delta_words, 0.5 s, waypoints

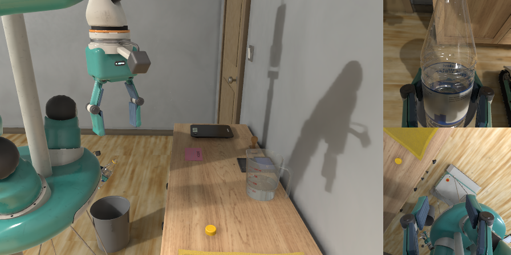R -129 175 464, 0 100 0, -76 0 -65, 58. L -478 863 1406, 80 60 1, 2 0 -100, 58. Camera 1356, 1 36 93, 100 -2 0

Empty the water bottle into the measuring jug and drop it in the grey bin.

R down 1 L right 2 away 2 close 3
